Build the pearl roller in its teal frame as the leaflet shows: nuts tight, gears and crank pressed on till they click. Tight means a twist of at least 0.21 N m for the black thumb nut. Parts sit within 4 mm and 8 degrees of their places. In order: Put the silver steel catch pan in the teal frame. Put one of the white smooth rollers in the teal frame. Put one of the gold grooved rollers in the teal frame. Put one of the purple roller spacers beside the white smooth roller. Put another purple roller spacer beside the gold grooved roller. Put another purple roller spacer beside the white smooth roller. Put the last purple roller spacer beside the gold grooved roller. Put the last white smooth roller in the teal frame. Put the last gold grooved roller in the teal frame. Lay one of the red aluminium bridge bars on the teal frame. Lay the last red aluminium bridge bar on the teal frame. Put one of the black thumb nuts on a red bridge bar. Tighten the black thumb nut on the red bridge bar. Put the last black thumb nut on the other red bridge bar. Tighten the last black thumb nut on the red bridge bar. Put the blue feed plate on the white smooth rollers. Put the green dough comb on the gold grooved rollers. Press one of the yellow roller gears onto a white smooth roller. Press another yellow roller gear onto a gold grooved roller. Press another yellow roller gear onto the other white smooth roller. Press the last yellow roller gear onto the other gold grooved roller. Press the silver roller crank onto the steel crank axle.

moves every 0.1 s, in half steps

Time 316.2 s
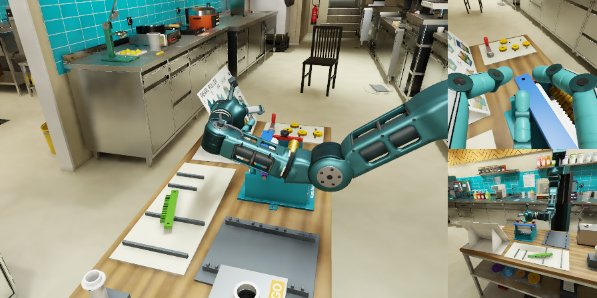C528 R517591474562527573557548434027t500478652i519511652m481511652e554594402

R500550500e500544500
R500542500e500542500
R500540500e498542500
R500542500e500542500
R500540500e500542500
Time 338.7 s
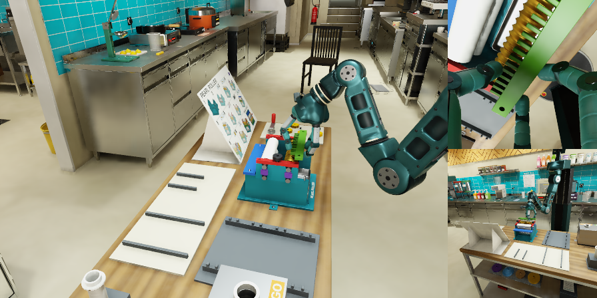C528 R552609453488599504595513472044t500466653i525514651m476514651e599603410

R500512500
R500510500
R500510500
R500510500
R500508500
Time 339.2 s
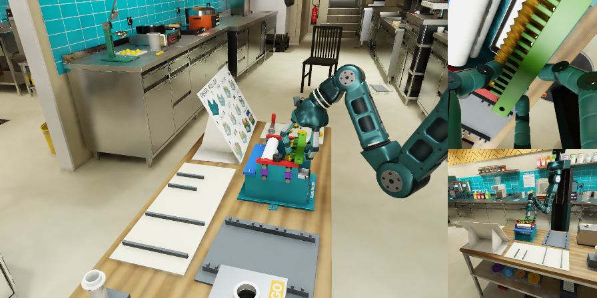C528 R552612453488599504595513472044t500466653i525514651m476514651e600604408

R500504500
hold
hold
R500500498
Rt500508497i497498498m504498498
Rt500501499i504502500m496502500
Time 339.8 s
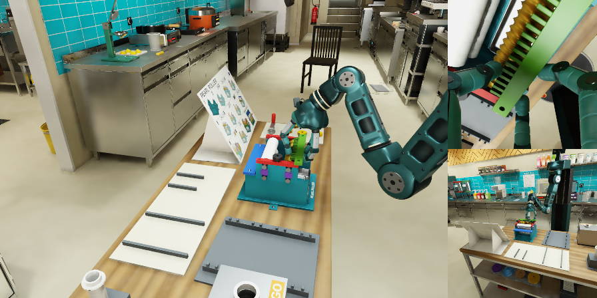C528 R551612453488599504595513472045t500465653i525514651m475514651e601604407

R500500500t500496500i509505501m491505501
Rt500495500i509505502m491505501
Ri509505502m491505501
Ri504502501m496502501
Ri501500500m499501500
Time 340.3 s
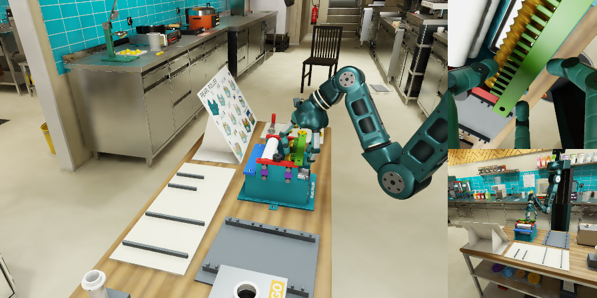C528 R551612453488599504595513472064t500460652i535520653m465520653e601604407

R500496500
R500472500t500501500
R500452500
R500462502
R500486500
